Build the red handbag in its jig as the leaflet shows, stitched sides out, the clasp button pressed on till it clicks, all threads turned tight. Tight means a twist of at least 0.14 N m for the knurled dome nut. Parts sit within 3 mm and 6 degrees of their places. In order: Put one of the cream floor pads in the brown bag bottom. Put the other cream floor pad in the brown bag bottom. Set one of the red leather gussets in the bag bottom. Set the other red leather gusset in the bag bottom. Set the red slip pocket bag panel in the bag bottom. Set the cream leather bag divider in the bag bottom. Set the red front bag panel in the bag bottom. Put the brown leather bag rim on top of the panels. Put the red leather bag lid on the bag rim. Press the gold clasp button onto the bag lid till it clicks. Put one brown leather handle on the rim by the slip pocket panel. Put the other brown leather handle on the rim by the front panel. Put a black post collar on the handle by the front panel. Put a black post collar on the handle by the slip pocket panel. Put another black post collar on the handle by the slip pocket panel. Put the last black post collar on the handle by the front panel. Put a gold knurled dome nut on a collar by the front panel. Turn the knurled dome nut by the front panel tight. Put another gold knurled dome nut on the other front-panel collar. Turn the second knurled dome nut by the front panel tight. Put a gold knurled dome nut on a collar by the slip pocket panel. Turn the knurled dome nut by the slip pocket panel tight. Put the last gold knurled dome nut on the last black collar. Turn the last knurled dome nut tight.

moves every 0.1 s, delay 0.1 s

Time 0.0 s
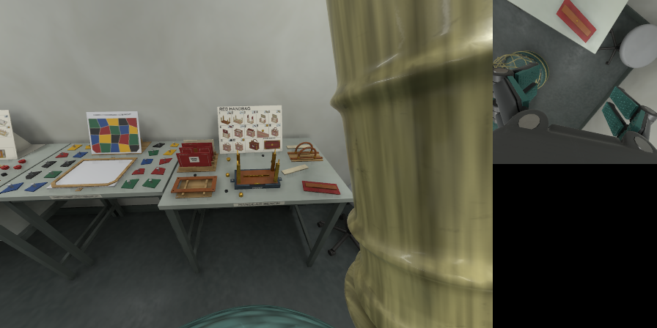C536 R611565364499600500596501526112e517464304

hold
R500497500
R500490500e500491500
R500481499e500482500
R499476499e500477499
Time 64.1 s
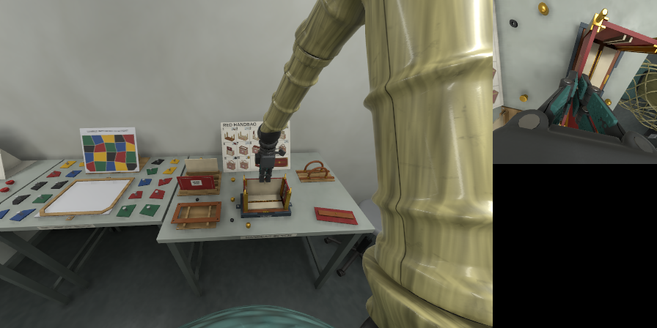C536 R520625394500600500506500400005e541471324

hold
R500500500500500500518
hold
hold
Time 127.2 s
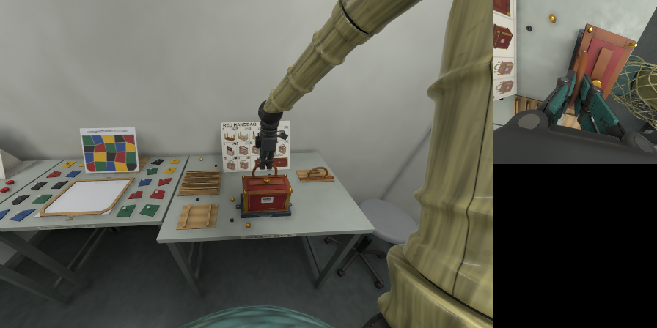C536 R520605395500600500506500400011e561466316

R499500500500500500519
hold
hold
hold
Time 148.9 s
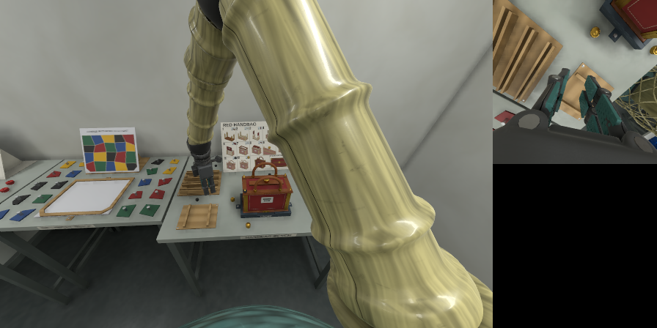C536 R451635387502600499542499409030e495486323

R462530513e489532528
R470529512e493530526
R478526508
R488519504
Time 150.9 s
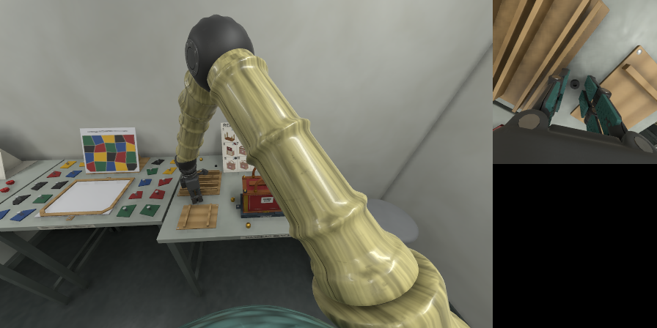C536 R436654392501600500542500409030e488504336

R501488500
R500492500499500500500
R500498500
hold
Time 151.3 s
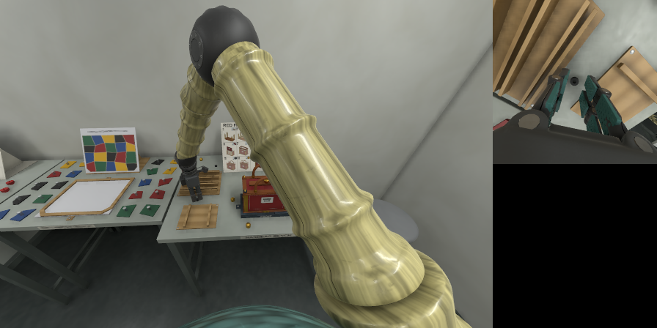C536 R437651392501600500542499409030e490502336

hold
hold
R499506499
R499513500
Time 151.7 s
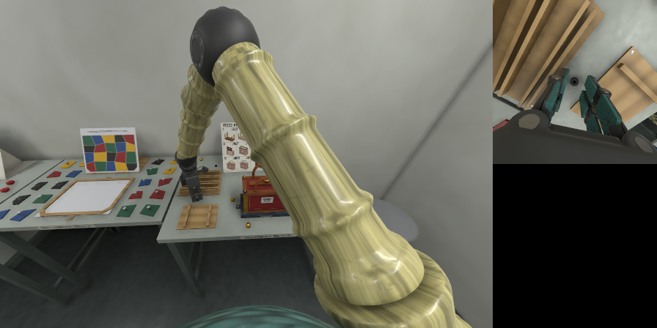C536 R436652392501600499542499409030e489503337

R500513500
R500508500
hold
hold
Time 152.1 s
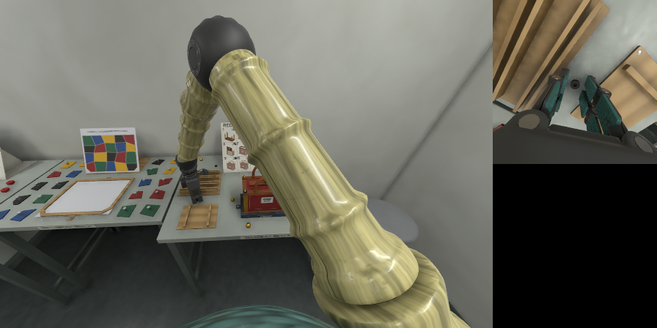C536 R436655393501600500542500409030e488505338

hold
R501500499499500500500
R501495499
R500491500
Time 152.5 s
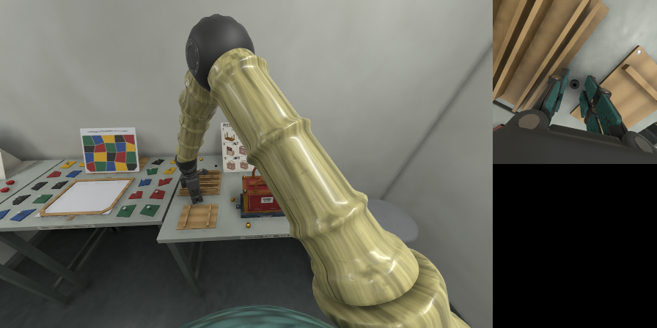C536 R436654392501600500542500409030e488504336

R500489500
R500493500
R500498500500500499500
hold
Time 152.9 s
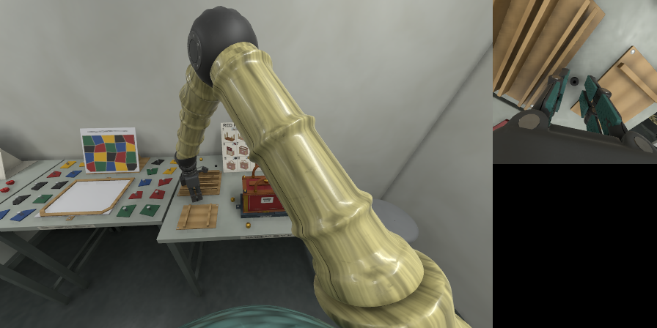C536 R436651392501600500542499409030e489502336

R500500500
hold
hold
R500507500
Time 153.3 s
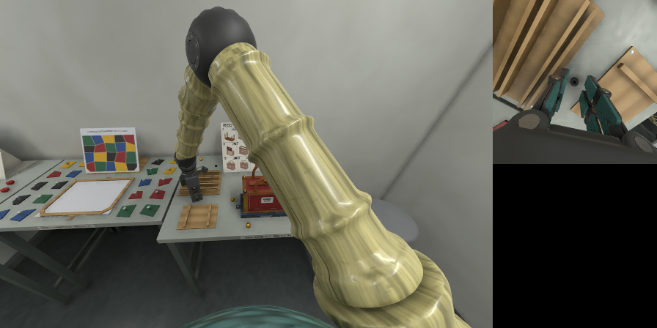C536 R436652392502600500542499409030e488502335

R500512500500500501500
R500512500
R501508500
hold
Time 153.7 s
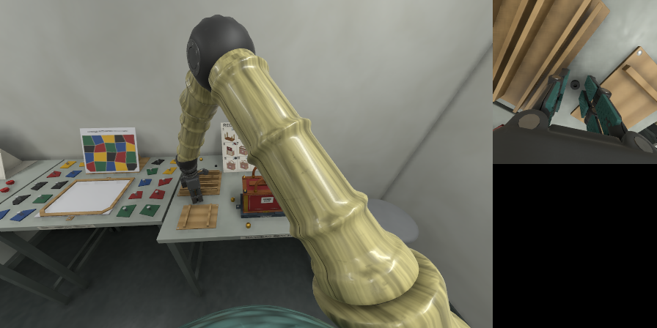C536 R436655393501600500542500409030e488504337

hold
R500506500
hold
R501505499
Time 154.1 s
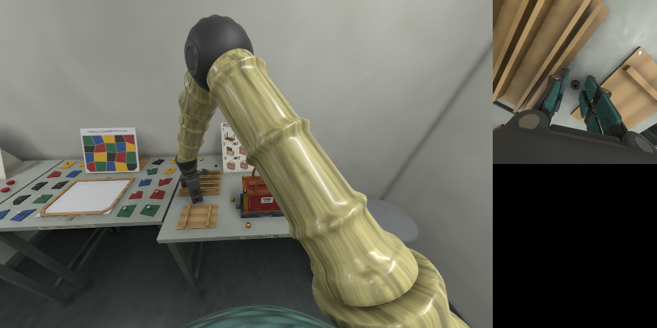C536 R436655393501600501542500409030e487504337

R501500499
R501496499
R500491499e508496501
R500488499499500500500
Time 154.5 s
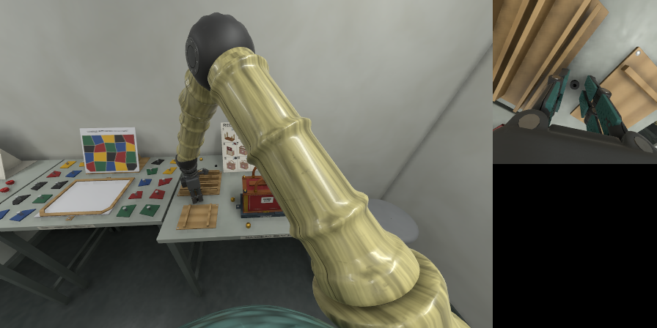C536 R437654392501600500542500409030e488504336

hold
R500498500499500500500
hold
hold
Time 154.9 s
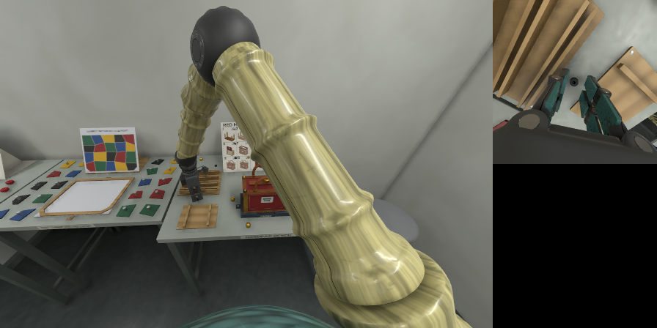C536 R437651392501600499542499409030e490502336

hold
R499506500
R499513500501500499500
R499513500
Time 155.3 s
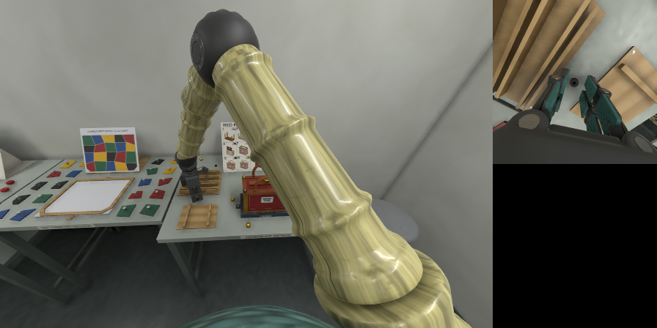C536 R436653392501600499542498409030e490503337

R500507500501500500500
R500506499
hold
hold
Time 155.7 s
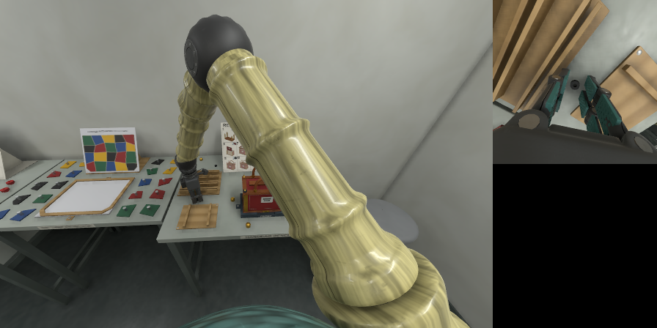C536 R436655393502600501542500409030e487504337

R501500499
R501495498
R500490499
R500488500
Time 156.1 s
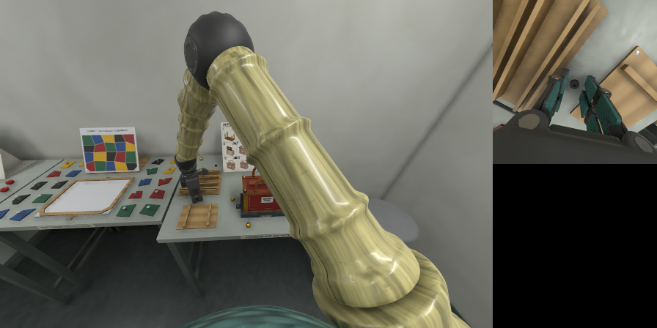C536 R436653392502600500542500409030e488503335

R500493500499500501500
hold
R501501500499500500500
hold
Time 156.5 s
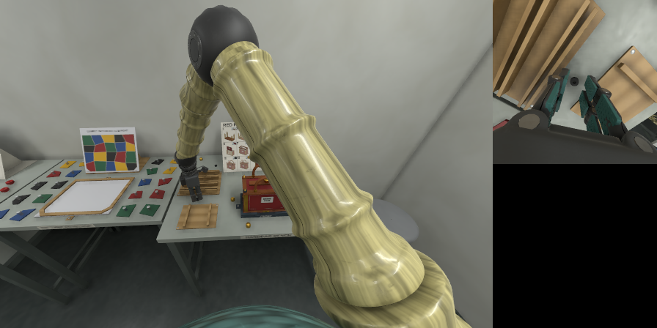C536 R436651392501600499542499409030e489502336

hold
R499507500
R499513500501500500500
R499512500
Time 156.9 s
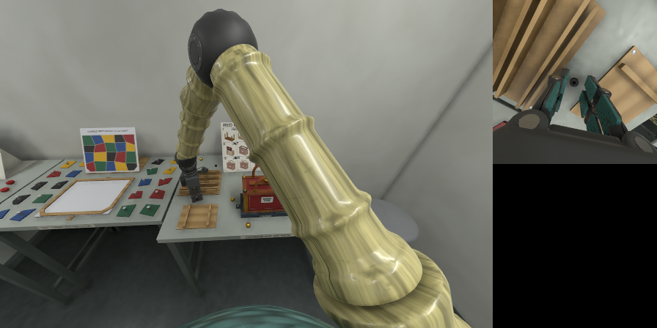C536 R436653392501600499542499409030e489503336

R500507500
hold
hold
hold
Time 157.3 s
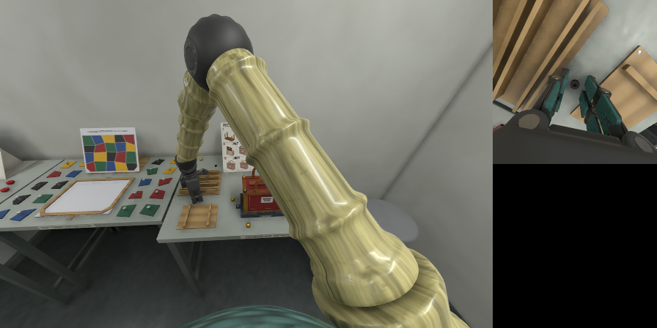C536 R436655393501600501542500409030e487504336

R501499499499502500495
R501494499499505500500e505497501
R500492500499511500500e507496503
R500493500499516501500e506497503
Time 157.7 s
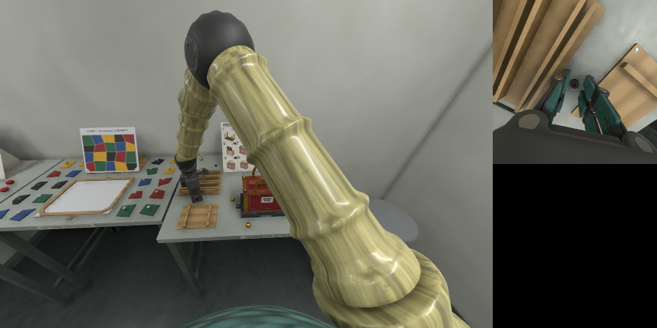C536 R436653392502600500534500406025e488503336

R500496500499519501500e504498501
R500497500499519500500e504499502
R500498500500514500500
R500499500500508500500
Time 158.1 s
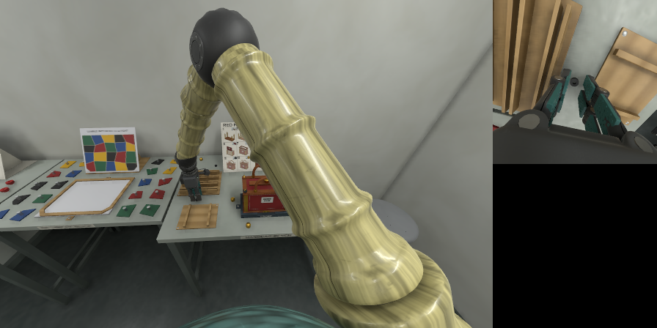C536 R437652392501600499511499401025e490503336

hold
R500500500500501500500
hold
hold
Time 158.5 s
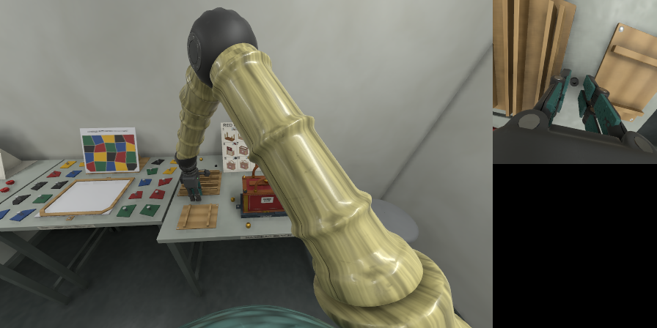C536 R436652392501600499506499400025e489502336

R500505500
R500511500501499500500
R500511500e498506503
R500507500e500505503
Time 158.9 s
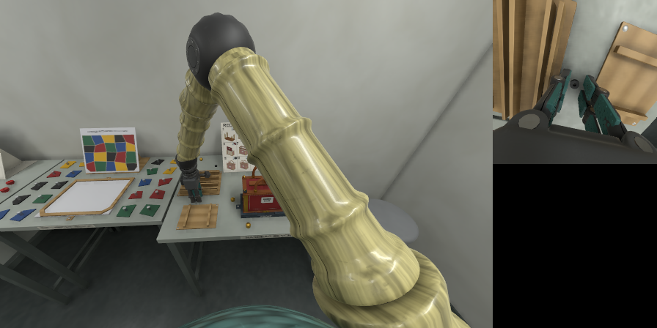C536 R437655392501600500507500400025e488504336

Re500503502
hold
R500500500
hold
R500500500500500500475
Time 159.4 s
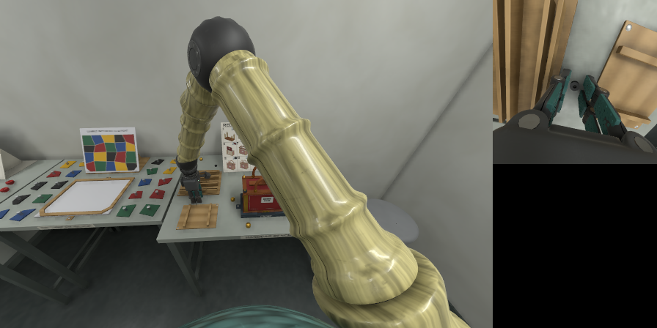C536 R437656392501600500507500400025e488505337

hold
hold
hold
R501499500
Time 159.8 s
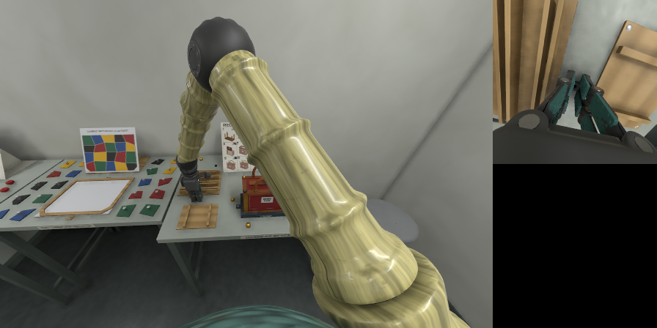C536 R436656392501600500507500400011e488505337

R501494500
R503487500
R511478499
R521471499
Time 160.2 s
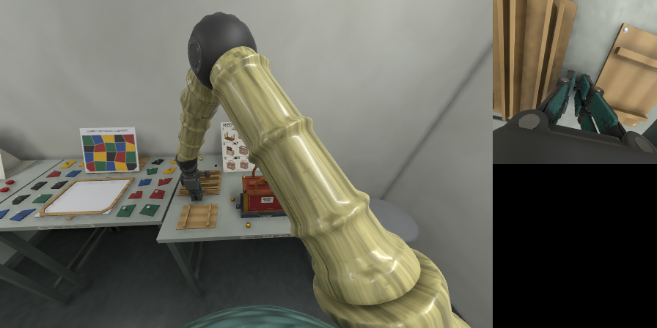C536 R437653392501600500507500400011e489503336

R531466499e528471492
R538465498e533470491
R542466498e535470490
R543467499e535472489
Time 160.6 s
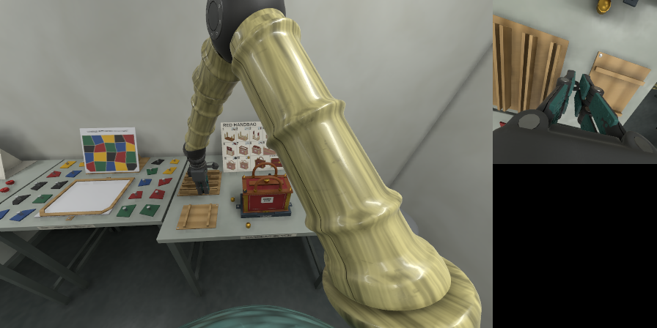C536 R449640392500600500507500400011e500491332

R543467499e536473487
R543467499e536475486
R543466499e536476485
R543466499500501498500e537477484
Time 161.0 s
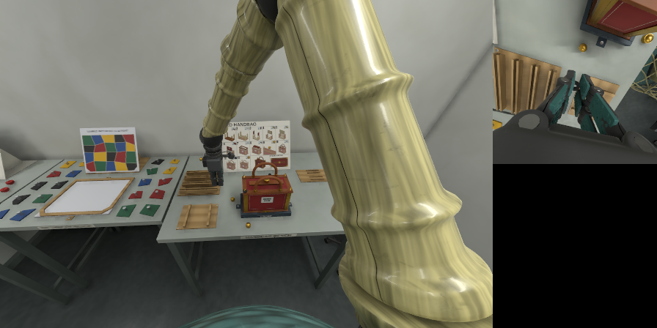C536 R468625391500600500507500400011e516478327

R543467499e537479482
R542469498499500499500e535481482
R539475499e531485485
R533484499e524490489
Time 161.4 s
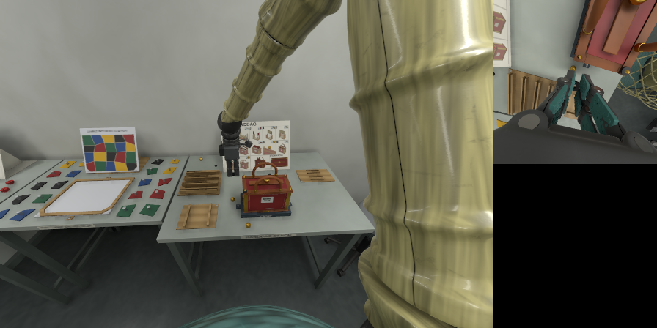C536 R487611391501600500506500400011e533469319

R520495500e513496496
R508503500
R502505500
hold
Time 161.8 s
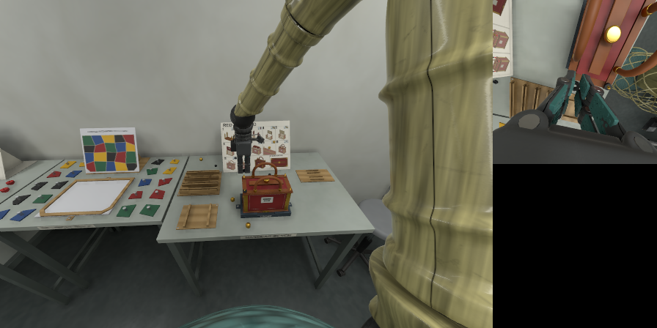C536 R496608390501600500506500400011e540467317

hold
hold
R499507504
R499513508501500500500
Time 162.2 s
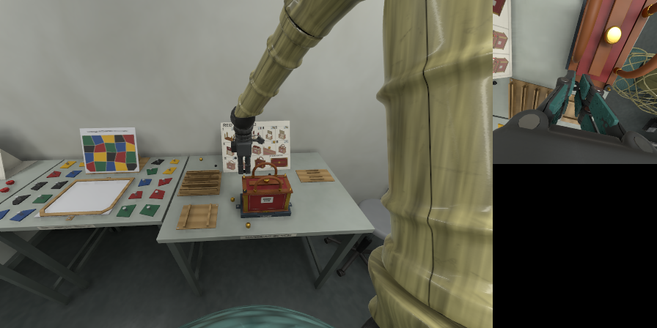C536 R496608390502600500506500400011e540467317

R499515507
R500512503
R500508500
R499507499
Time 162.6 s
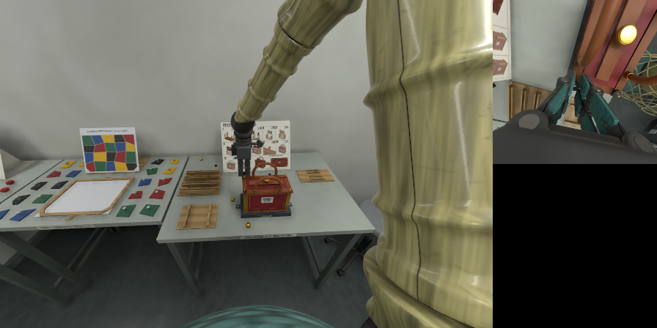C536 R496614393502600500506500400011e537470321

R499508499
R500509500
R500506500
hold
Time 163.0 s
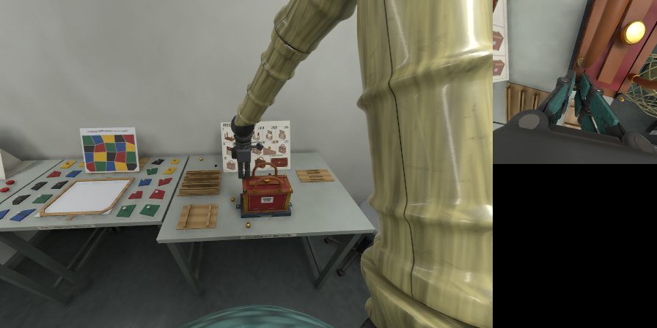C536 R496618393502600500506500400011e536471323

hold
R500499500500500500519
hold
hold
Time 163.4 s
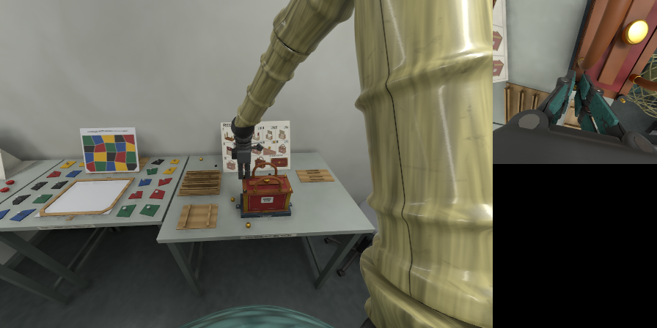C536 R496618393502600500506500400018e536471323

hold
R499499499
R499493499e506498497
R499486500e508496495
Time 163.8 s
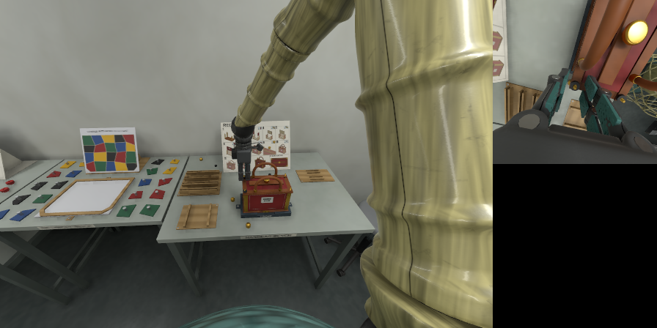C536 R496618393502600500506500400030e536471323

R498483504500498500500e506496495
R494485509500494500500
R485488521500487499500
R477491532499481499500
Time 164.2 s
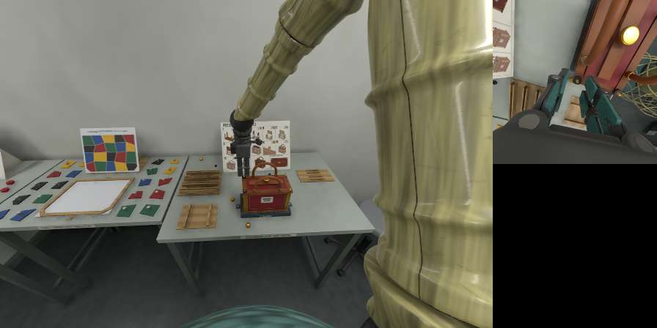C536 R494610396502600501513500401030e539471323

R472496539499477499500
R471499542500475499500e498527534
R470499542500474499500e497530535
R470499542500474499500e494531533
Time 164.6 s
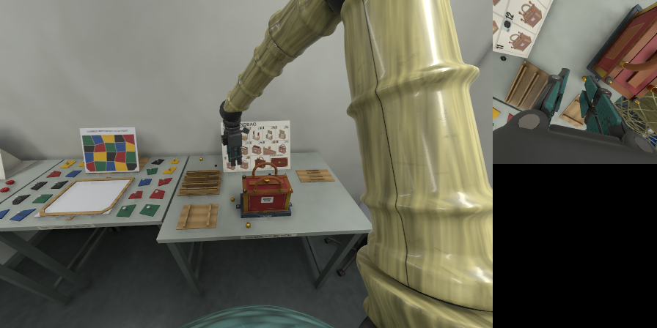C536 R484609411503600500542499409030e538478333

R470500542500475499500e490533532
R470500542500475499500e488535531
R470500542499474499500
R470500542499474499500
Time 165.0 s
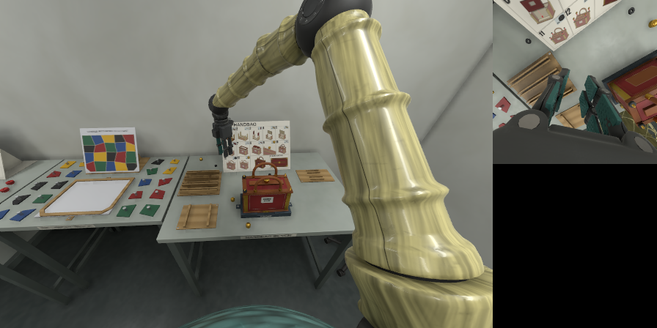C536 R471608429505600500573496432030e534493347

R469500542500474499500
R469501542500474499500
R470503542499475499500
R472508541499476499500e469557521
